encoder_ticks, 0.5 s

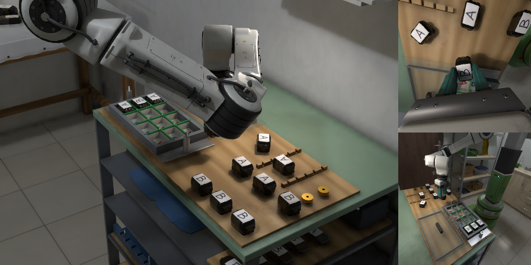R joints 37 57 -89 98 -123 95 123, 741 144 112, 0 0 -100, -89 -45 0, 36. Torso joints 493. Base. Camera 73 -993 871, 41 75 -52, 88 -47 1
2469,2691,1031,3160,644,3126,3443,36,493,0,0,2048

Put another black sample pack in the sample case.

2414,2731,1012,3163,683,3106,3261,34,493,0,0,2048
